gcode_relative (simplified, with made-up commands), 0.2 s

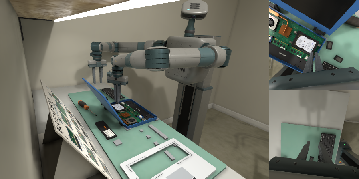R 547 -390 103, 0 0 -100, -100 2 0, 38. L 514 -128 44, 0 0 -100, 61 -79 0, 8. Base. Camera 955 699 462, -54 -77 -34, -83 55 6

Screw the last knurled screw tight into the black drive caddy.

T2 G91 G1 X-0.4 Y0.7 Z-0.2 A0.2 B-0.1 C-24.2 S0.3
